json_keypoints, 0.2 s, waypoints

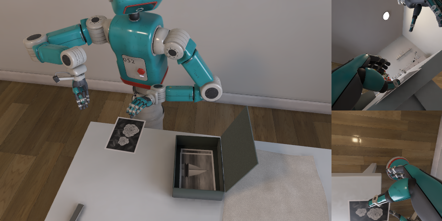R 320 -96 75, 55 54 -64, -38 -52 -77, 63, tips 10 -7 82, 14 68 83, 2 69 83, -8 69 81, -19 68 68. L 263 51 28, 89 -27 -38, -40 -1 -92, 32, tips 10 -10 82, 14 -52 83, 2 -52 83, -8 -52 80, -18 -54 72. Camera 872 388 728, -67 -23 -71, -32 95 0
{"right": {"points": [254.1, -160.8, 151.8, 336.0, -74.4, 107.5, 304.3, -117.4, 43.5], "thumb": [10.0, -7.0, 81.5], "index": [13.8, 68.1, 82.5], "middle": [2.4, 68.7, 83.0], "ring": [-8.3, 69.3, 80.7], "little": [-18.7, 67.7, 68.2]}, "left": {"points": [156.4, 83.2, 73.8, 252.2, 51.0, 4.1, 273.0, 51.4, 52.0], "thumb": [10.0, -10.0, 82.3], "index": [14.0, -52.2, 82.7], "middle": [2.5, -52.0, 83.0], "ring": [-8.2, -52.3, 80.2], "little": [-17.8, -54.0, 72.4]}}

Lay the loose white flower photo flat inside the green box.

{"right": {"points": [254.0, -160.8, 151.8, 335.8, -74.4, 107.5, 304.3, -117.5, 43.5], "thumb": [9.5, -6.4, 82.1], "index": [13.8, 69.2, 82.2], "middle": [2.5, 68.0, 82.9], "ring": [-8.2, 69.4, 80.6], "little": [-18.5, 67.0, 68.5]}, "left": {"points": [143.2, 87.5, 47.0, 243.2, 61.6, -19.2, 260.2, 55.3, 29.0], "thumb": [10.2, -10.3, 82.3], "index": [14.1, -53.4, 83.1], "middle": [2.4, -51.9, 83.0], "ring": [-8.0, -51.7, 79.9], "little": [-18.4, -53.8, 72.4]}}
